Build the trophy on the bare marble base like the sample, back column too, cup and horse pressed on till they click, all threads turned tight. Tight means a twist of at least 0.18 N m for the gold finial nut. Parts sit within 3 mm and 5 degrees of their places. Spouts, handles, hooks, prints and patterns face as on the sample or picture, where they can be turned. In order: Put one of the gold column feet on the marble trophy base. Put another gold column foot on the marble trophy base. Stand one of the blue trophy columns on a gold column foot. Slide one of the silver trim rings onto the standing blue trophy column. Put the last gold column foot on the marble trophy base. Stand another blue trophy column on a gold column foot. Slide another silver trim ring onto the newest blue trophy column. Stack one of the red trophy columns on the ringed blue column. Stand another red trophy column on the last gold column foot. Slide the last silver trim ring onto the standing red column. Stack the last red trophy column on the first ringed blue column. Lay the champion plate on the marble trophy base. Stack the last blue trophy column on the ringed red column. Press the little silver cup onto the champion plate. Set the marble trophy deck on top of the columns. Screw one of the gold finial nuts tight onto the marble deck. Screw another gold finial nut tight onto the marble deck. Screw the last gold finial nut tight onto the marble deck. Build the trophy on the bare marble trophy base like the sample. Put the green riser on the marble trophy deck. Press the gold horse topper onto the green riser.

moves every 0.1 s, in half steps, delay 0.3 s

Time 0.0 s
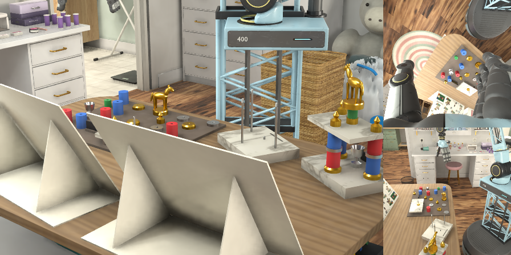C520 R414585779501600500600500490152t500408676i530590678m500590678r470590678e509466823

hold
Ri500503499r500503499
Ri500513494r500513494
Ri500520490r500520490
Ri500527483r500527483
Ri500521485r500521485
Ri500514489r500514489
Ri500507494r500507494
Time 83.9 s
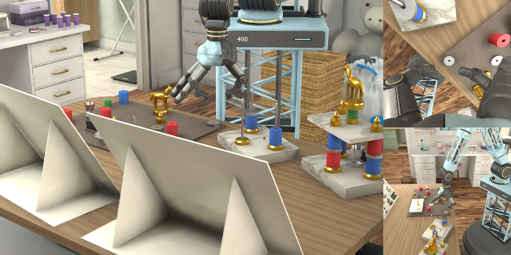C520 R519644703500600500401500484049t500463658i530623659m500535660r470624657e536474758

hold
hold
hold
R500500500
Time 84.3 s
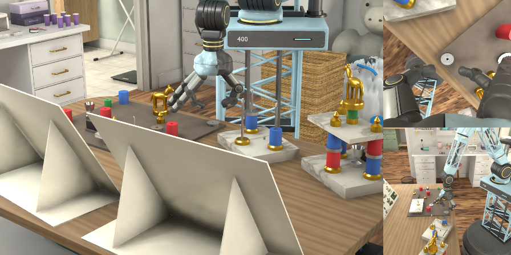C520 R517651707500600500401500484049t500463658i530623659m500535660r470624657e533477754

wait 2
R500510500502500499500
R500522500
R500538500
R500548500
R500548500
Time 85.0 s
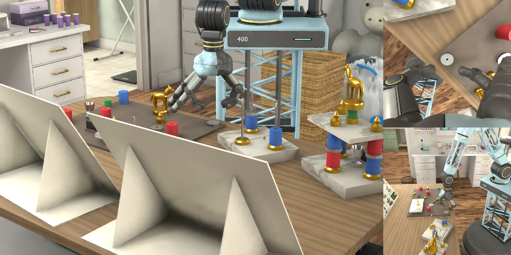C520 R517652706500600500401500484049t500463658i530623659m500535660r470624657e533477754

R498540501t500501500i500502498m500498500
R500528503t500505500m500495500
R501520502m500495500
Rm500495500
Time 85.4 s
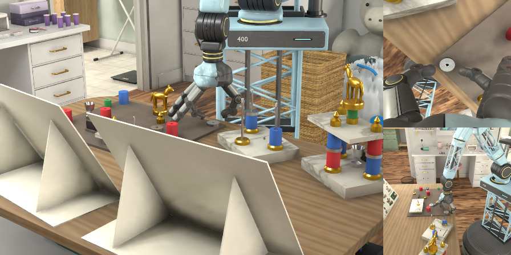C520 R517659706501600501401501484049t500463658i530623659m500535660r470624657e530483747

Rt500504500m500495500
Rt500505500
R500502500500498500500t500505500m500495500
R500502500m500496500
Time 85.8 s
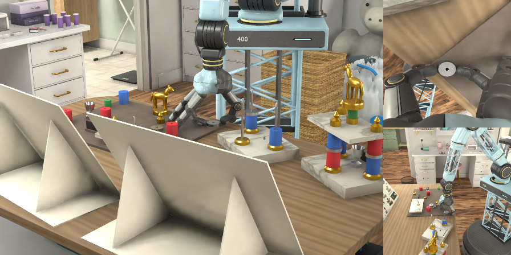C520 R516665707500600501401501484041t500467658i530622660m500531660r470624657e529486743

R500500500t500499500m500500501
R500494500t500503499i500501499m500493498r500497503
R500484500t500507497i500498502m500486494r500493506
R500468500t500511495i500494505m500482491r500493506
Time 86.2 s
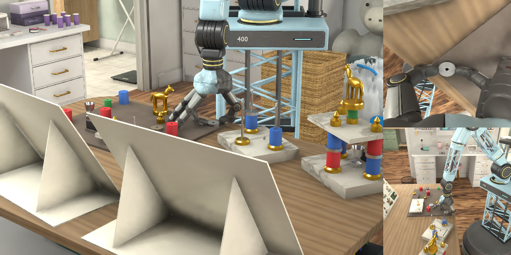C520 R517665707500600501401500483034t500470658i530622660m500527660r470624657e529486743

R500458500i500492506r500492506
R500462500t500513494i500491506m500483492r500492506
R500474500i500493505m500483493r500492506
R500486500t500514494i500492505r500492505
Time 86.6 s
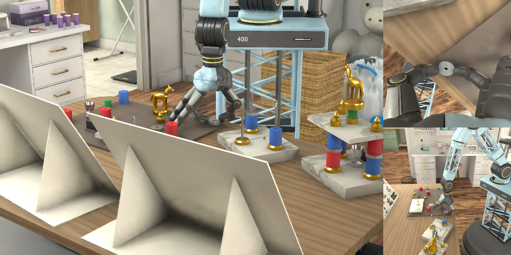C520 R516662706500600501401500483030t500471658i530619662m500523659r470619662e530484746

Ri500492505r500492505
Rm500482492r500492505
Rt500513493i500495503r500492505
R500498500
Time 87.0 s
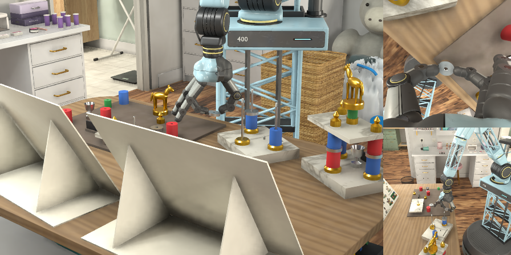C520 R516656706500600501401500483029t500471659i530609669m500523659r470610669e532480750

R502488499
R503474495
R513454481
R522438465500500497500
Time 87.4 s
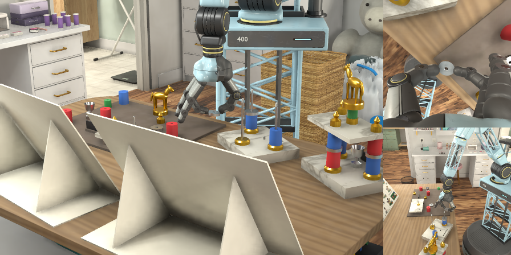C520 R516656706500600501401500483029t500472659i530602674m500524660r470600674e532480751

R535430446500498497500e522476531
R540430433500496497500
R546432428502496496500
R546432428
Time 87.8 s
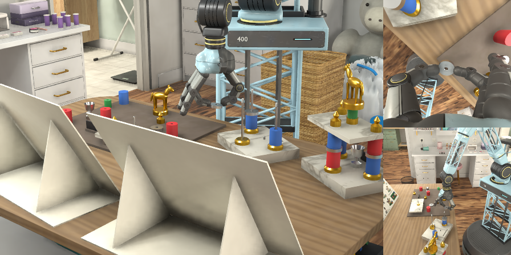C520 R519647703501600501401501483029t500472659i530601674m500524660r470599675e535476756

R544436429499498496500
R541442432499496496500
R543456433
R543470430502496496500
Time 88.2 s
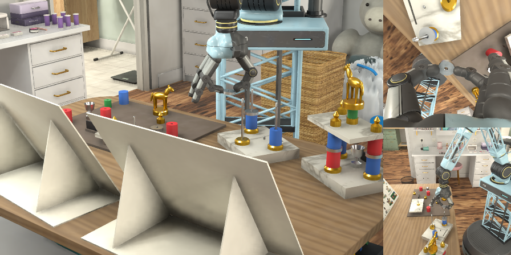C520 R528633689503600501402503481029t500472659i530601674m500524660r470599675e541472759

R550482421500496494500
R552490411500496494500
R557494407
R557496410500496497500
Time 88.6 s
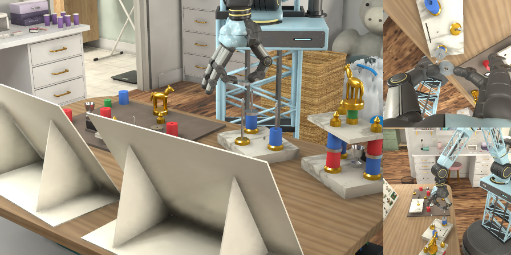C520 R537623675505600502402505479029t500472659i530601674m500524660r470599675e544473757

R550496421499496496500
R541498435
R528506454
R519516470499498498500
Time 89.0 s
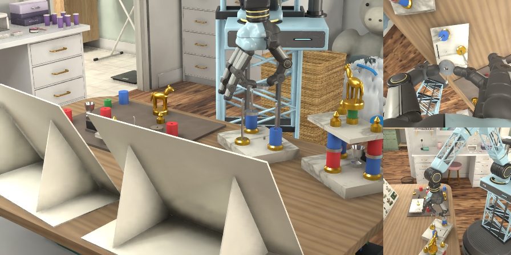C520 R549621656507600503403508477029t500472659i530601674m500524660r470599675e547480746

R508522485
R502522496
R501512502
R500504503
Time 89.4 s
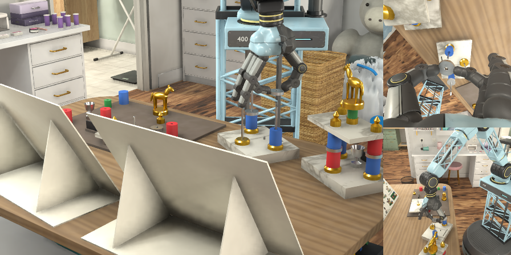C520 R556622646509600503404509475029t500472659i530601674m500524660r470599675e549485739

hold
hold
hold
R498508501502502499500
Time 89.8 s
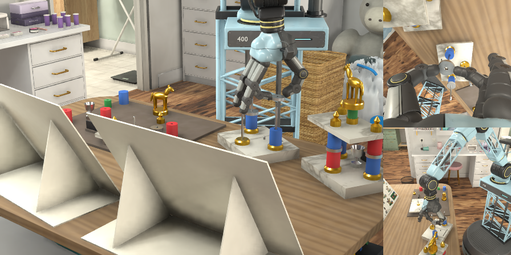C520 R556625645509600503404510474029t500472659i530601674m500524660r470599675e549487737

R497516503503502497500
R498520501
R500516500
hold
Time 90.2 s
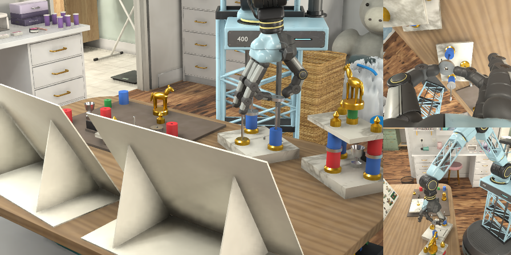C520 R556626646510599503404510475029t500472659i530601674m500524660r470599675e548487737

hold
hold
R500500500
R500502500
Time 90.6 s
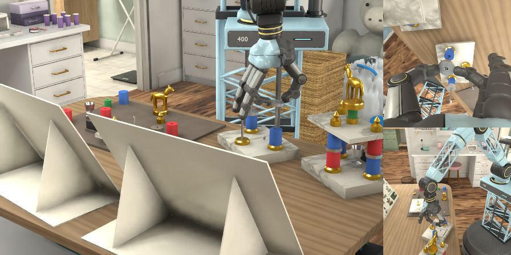C520 R556629646510599504404511476029t500472659i530601674m500524660r470599675e548489735

R500512500e489506496
R498524501e489512491
R498548501
R500564500
R500564500
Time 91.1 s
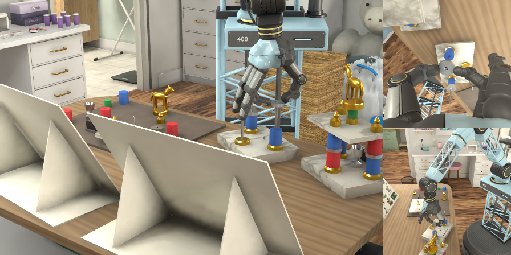C520 R556630646510599504404511476029t500472659i530601674m500524660r470599675e547489735

R498550501t500510494i500499500m500486494
R498532501t500504498i500499500m500495498
R500520500t500499500i500501500m500500501
Ri500501500m500501500
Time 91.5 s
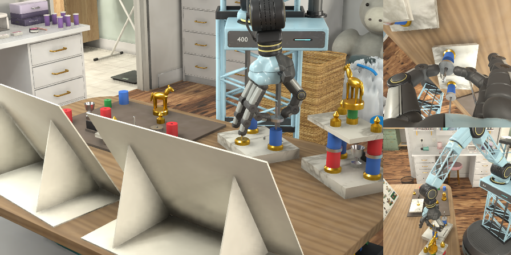C520 R556641646511599504404511476029t500472659i530601674m500524660r470599675e546494730

Rt500499500
R500500500t500498500m500501499
Rt500496500m500503500
Rt500492500i500508495m500508500r500508495
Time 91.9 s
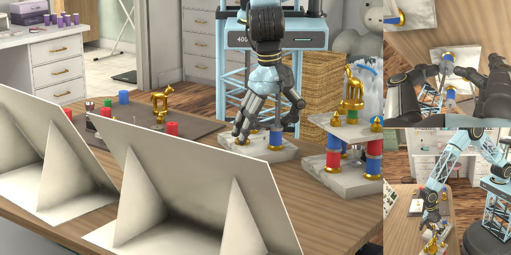C520 R556646646511599504404511476031t500471658i530601674m500524660r470599675e546497728

Ri500516490m500509501r500514491
Rt500496499i500517488m500506500r500515490
Rt500499500i500514489r500516489
R500496500i500510492m500501500r500512491
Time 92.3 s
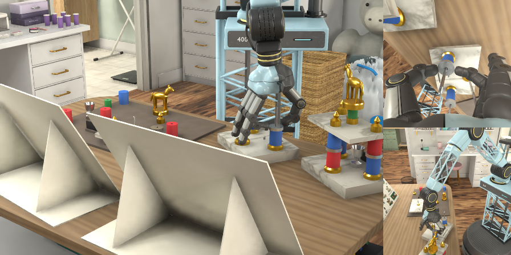C520 R556646646511599504404511476037t500467658i530602674m500528660r470601674e546497728

R500486500r500508493
R500472500i500503497
R500448500i500501499r500505496
R500426500t500501500m500498500r500505496
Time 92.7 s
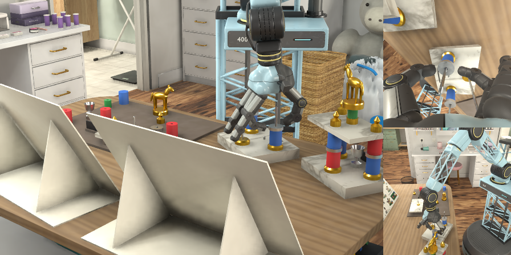C520 R556646646511599504404511476047t500464658i530619661m500534660r470619662e546497728

R498420501t500500501m500499500
R495432504500498500500t500505499i500501499m500490497r500501499
R487456506t500500499i500503497m500499500r500501499
R475476511502494499500t500499500m500499500
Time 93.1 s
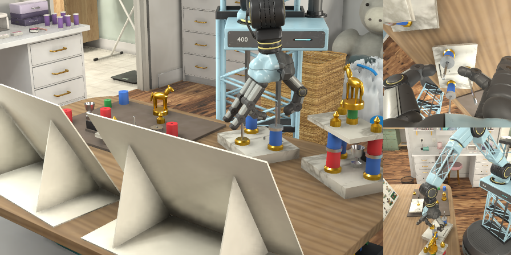C520 R556636646510599503404511476047t500464658i530622660m500534660r470622659e547492732

R453490523500490500500t500501500i500504496m500503502
R433494533500486500500i500504496m500501501
R414494541500484503500e454484527
R402500546500482503500i500505496e450488528
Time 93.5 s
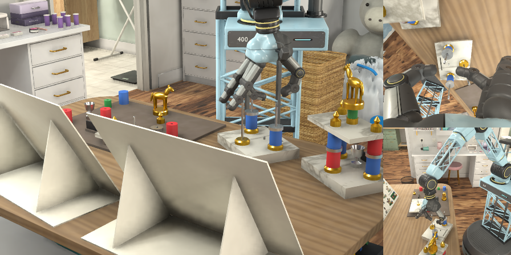C520 R554626647510599503404511474040t500465658i530621660m500529659r470624658e546487738

R398508547500480503500
R400512550500480503500i500503497
R401514547500480503500
R399516549501480502500
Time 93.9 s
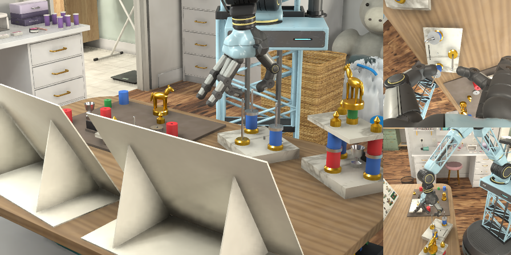C520 R539625653509600504407510464041t500466658i530621660m500531660r470625657e538484743

R399518549500480503500
R399516549498482501500
R402516549498482501500
R399516549500480503500
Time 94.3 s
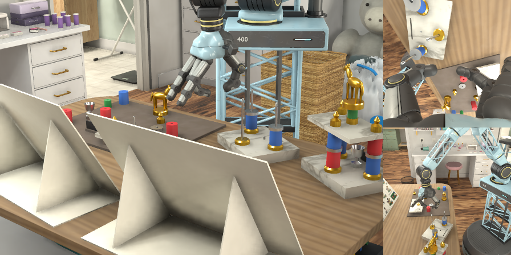C520 R518627663507600505413509451041t500466658i530625657m500531660r470625657e528483748

R401518547500480503500e449506524
R401516547500480503500e446508523
R399516549500480503500
R401516547498482501500
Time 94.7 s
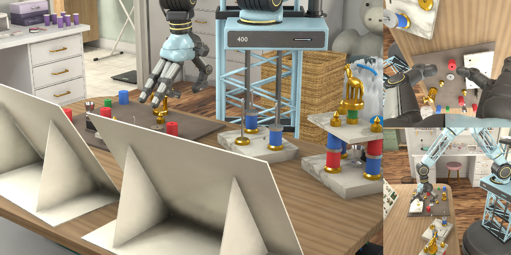C520 R495631674506600505422507438041t500466658i530625656m500531660r470625657e519483752

R401516547497482503500
R399516549497480503500
R400516550500480503500
R402516549500480503500
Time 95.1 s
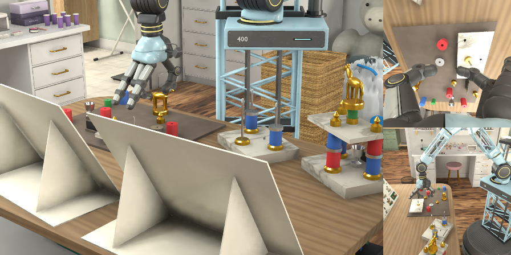C520 R476634682504600505431506428041t500466658i530625656m500531660r470625657e507486757

R401516547498480501500
R401516547497482503500e443522535
R399518549497482503500
R399516549498480501500
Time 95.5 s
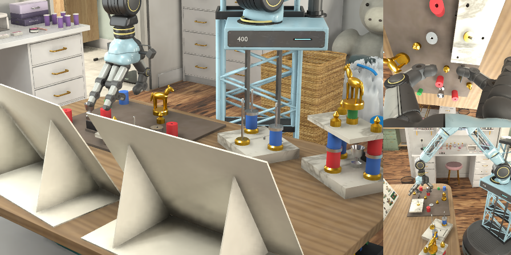C520 R453638693503600504443505418041t500466658i530625656m500531660r470625657e497489762

R400516550498480501500
R402516549498480501500
R403516548498482501500
R408516544497482503500
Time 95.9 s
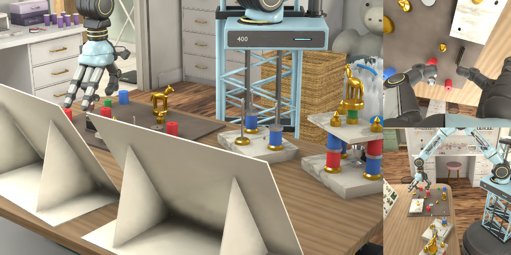C520 R432642702502600502455503411041t500466658i530625656m500531660r470625657e484494769

R425524536497486503500
R446528526500490503500
R471530512501494502500
R490524504
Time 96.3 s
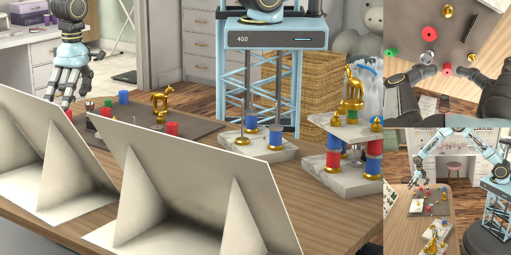C520 R411645712501600501468501405041t500466658i530625656m500531660r470625657e473501776

R498514501
R500504500498500501500
hold
hold
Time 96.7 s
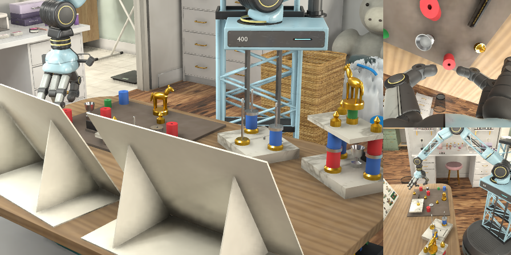C520 R404651715501600501473501404041t500466658i530625656m500531660r470625657e468507777

hold
R502508496
R501516492
R501526492
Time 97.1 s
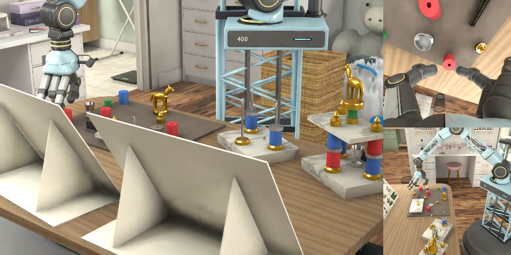C520 R404652715500600500473500404041t500466658i530625656m500531660r470625657e468507777

R499530496t500503500m500498500
R499526498t500506500m500495500e487518501
R499520498m500495500
Rt500504500m500495500
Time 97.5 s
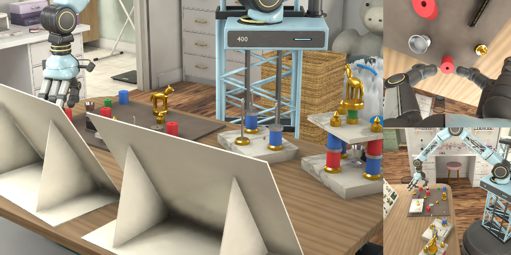C520 R404656714501600500473501404041t500467658i530625656m500531660r470625657e467509775

Rt500503500m500495500
Rt500498500m500499500
Rt500501498i500497503m500495497r500498502
Rt500505497i500493506m500490495r500494505
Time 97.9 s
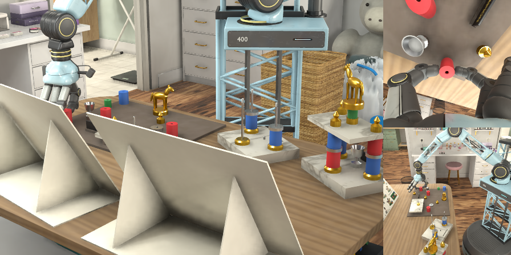C520 R403659714501600500473500404031t500472658i530625656m500525660r470625657e465512775

Rt500508496i500493506m500487494r500493506
R500490500i500492506r500492506
R500480500t500509497i500492506m500487495r500492506
R501466502i500492506r500492506
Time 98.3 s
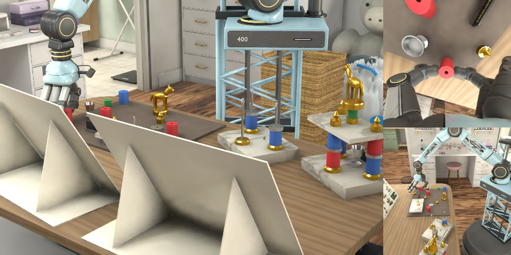C520 R403659714500600500473500404028t500472657i530621660m500523659r470621660e465512775

R501460502t500509497i500492505r500492505
R500462500i500492505r500492505
R500472500i500492505m500486494r500492505
Ri500492505r500492505
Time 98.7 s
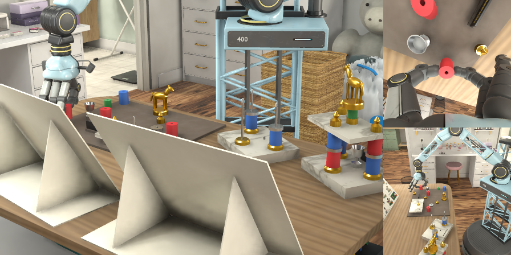C520 R404654714500600500473500404027t500473657i530612667m500522659r470612667e466510776

R500496500i500492504r500493504
hold
hold
R503486497i500496501r500498501
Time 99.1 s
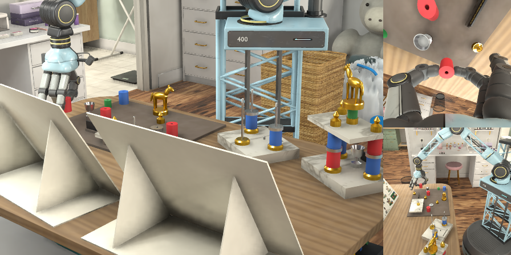C520 R403650714500600500473500404026t500473657i530603673m500523659r470603673e468507777

R509472495
R532462485
R557462474500498500500
R582468460
R596472455500496500500
